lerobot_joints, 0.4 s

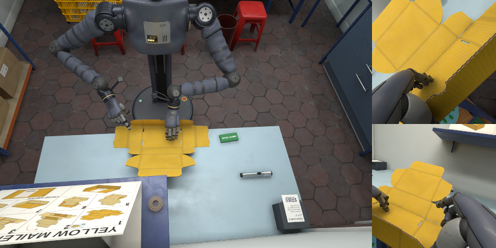R joints 0 61 -29 130 15 -28 69, 454 -167 94, 29 53 -80, 92 7 38, 72, tips 15 -12 123, 15 106 124, 6 44 74, -10 40 66, -21 39 60. L joints 49 30 -80 114 15 -80 69, 475 38 13, 6 4 -100, -97 22 -5, 96, tips 15 17 120, 21 -106 124, 4 -108 125, -13 -107 122, -28 -104 102. Torso joints 690. Base. Camera 984 15 1071, -45 9 -89, 9 99 6
{"right_j1.pos": -0.1, "right_j2.pos": 60.7, "right_j3.pos": -29.2, "right_j4.pos": 129.6, "right_j5.pos": 14.7, "right_j6.pos": -28.5, "right_j7.pos": 69.4, "right_grip.pos": 75, "right_thumb_x.pos": 15.2, "right_thumb_y.pos": -12.3, "right_thumb_z.pos": 123.0, "right_index_x.pos": 15.0, "right_index_y.pos": 105.6, "right_index_z.pos": 123.7, "right_middle_x.pos": 6.1, "right_middle_y.pos": 43.8, "right_middle_z.pos": 74.3, "right_ring_x.pos": -10.3, "right_ring_y.pos": 40.0, "right_ring_z.pos": 65.6, "right_little_x.pos": -21.2, "right_little_y.pos": 38.7, "right_little_z.pos": 59.5, "left_j1.pos": 48.8, "left_j2.pos": 29.5, "left_j3.pos": -80.3, "left_j4.pos": 113.6, "left_j5.pos": 14.8, "left_j6.pos": -80.4, "left_j7.pos": 68.8, "left_grip.pos": 100, "left_thumb_x.pos": 14.7, "left_thumb_y.pos": 17.3, "left_thumb_z.pos": 119.7, "left_index_x.pos": 21.1, "left_index_y.pos": -105.9, "left_index_z.pos": 124.2, "left_middle_x.pos": 3.9, "left_middle_y.pos": -107.6, "left_middle_z.pos": 124.9, "left_ring_x.pos": -12.5, "left_ring_y.pos": -106.9, "left_ring_z.pos": 121.5, "left_little_x.pos": -28.1, "left_little_y.pos": -104.4, "left_little_z.pos": 102.2, "t1.pos": 689.6, "forward.pos": 0.0, "left.pos": 0.0, "turn_left.pos": 0.0}

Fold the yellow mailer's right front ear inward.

{"right_j1.pos": -12.4, "right_j2.pos": 42.3, "right_j3.pos": -19.6, "right_j4.pos": 129.4, "right_j5.pos": -4.0, "right_j6.pos": -34.2, "right_j7.pos": 75.5, "right_grip.pos": 75, "right_thumb_x.pos": 15.7, "right_thumb_y.pos": -11.9, "right_thumb_z.pos": 123.1, "right_index_x.pos": 15.7, "right_index_y.pos": 106.0, "right_index_z.pos": 124.1, "right_middle_x.pos": 6.1, "right_middle_y.pos": 43.8, "right_middle_z.pos": 74.2, "right_ring_x.pos": -10.4, "right_ring_y.pos": 40.1, "right_ring_z.pos": 66.3, "right_little_x.pos": -20.8, "right_little_y.pos": 38.6, "right_little_z.pos": 59.4, "left_j1.pos": 48.7, "left_j2.pos": 29.2, "left_j3.pos": -80.4, "left_j4.pos": 111.7, "left_j5.pos": 17.6, "left_j6.pos": -79.8, "left_j7.pos": 67.6, "left_grip.pos": 99, "left_thumb_x.pos": 14.5, "left_thumb_y.pos": 16.8, "left_thumb_z.pos": 119.9, "left_index_x.pos": 21.1, "left_index_y.pos": -105.7, "left_index_z.pos": 124.2, "left_middle_x.pos": 5.8, "left_middle_y.pos": -94.6, "left_middle_z.pos": 127.8, "left_ring_x.pos": -12.5, "left_ring_y.pos": -106.9, "left_ring_z.pos": 121.5, "left_little_x.pos": -28.1, "left_little_y.pos": -104.4, "left_little_z.pos": 102.2, "t1.pos": 689.0, "forward.pos": 0.0, "left.pos": 0.0, "turn_left.pos": 0.0}
